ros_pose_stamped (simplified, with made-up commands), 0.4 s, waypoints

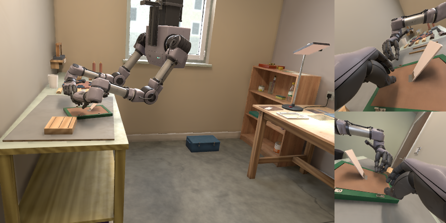R 575 -97 79, 0 56 -83, 34 78 53, 14, tips 15 33 124, 22 61 126, 5 61 125, -11 40 66, -27 38 60. L 560 19 71, 0 -56 -83, -34 78 -53, 14, tips 15 -33 124, 22 -61 125, 5 -61 125, -11 -40 66, -27 -38 60. Base. Camera 907 1459 496, -53 -80 -29, -85 53 8
right_pose: {position: {x: 0.5753, y: -0.0968, z: 0.0787}, orientation: {x: -0.165, y: -0.942, z: -0.289, w: 0.051}}
right_gripper: {position: 0.0137}
right_thumb: {thumb_x: 0.0152, thumb_y: 0.0326, thumb_z: 0.1244}
right_index: {index_x: 0.0217, index_y: 0.0613, index_z: 0.1256}
right_middle: {middle_x: 0.0050, middle_y: 0.0613, middle_z: 0.1253}
right_ring: {ring_x: -0.0113, ring_y: 0.0401, ring_z: 0.0660}
right_little: {little_x: -0.0271, little_y: 0.0378, little_z: 0.0597}
left_pose: {position: {x: 0.5600, y: 0.0194, z: 0.0712}, orientation: {x: 0.166, y: -0.942, z: 0.288, w: 0.052}}
left_gripper: {position: 0.0135}
left_thumb: {thumb_x: 0.0147, thumb_y: -0.0326, thumb_z: 0.1245}
left_index: {index_x: 0.0217, index_y: -0.0609, index_z: 0.1249}
left_middle: {middle_x: 0.0050, middle_y: -0.0614, middle_z: 0.1251}
left_ring: {ring_x: -0.0113, ring_y: -0.0402, ring_z: 0.0660}
left_little: {little_x: -0.0271, little_y: -0.0377, little_z: 0.0595}
base: {forward: 0.0000, left: 0.0000, turn_left: 0.000}

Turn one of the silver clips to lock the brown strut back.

right_pose: {position: {x: 0.5755, y: -0.0968, z: 0.0756}, orientation: {x: -0.165, y: -0.942, z: -0.289, w: 0.051}}
right_gripper: {position: 0.0142}
right_thumb: {thumb_x: 0.0151, thumb_y: 0.0309, thumb_z: 0.1239}
right_index: {index_x: 0.0219, index_y: 0.0610, index_z: 0.1254}
right_middle: {middle_x: 0.0050, middle_y: 0.0615, middle_z: 0.1249}
right_ring: {ring_x: -0.0114, ring_y: 0.0403, ring_z: 0.0662}
right_little: {little_x: -0.0272, little_y: 0.0380, little_z: 0.0593}
left_pose: {position: {x: 0.5601, y: 0.0193, z: 0.0676}, orientation: {x: 0.164, y: -0.944, z: 0.281, w: 0.050}}
left_thumb: {thumb_x: 0.0148, thumb_y: -0.0324, thumb_z: 0.1245}
left_index: {index_x: 0.0214, index_y: -0.0611, index_z: 0.1250}
left_middle: {middle_x: 0.0050, middle_y: -0.0618, middle_z: 0.1252}
left_ring: {ring_x: -0.0114, ring_y: -0.0401, ring_z: 0.0661}
left_little: {little_x: -0.0271, little_y: -0.0377, little_z: 0.0582}
base: {forward: -0.0001, left: 0.0004, turn_left: 0.000}
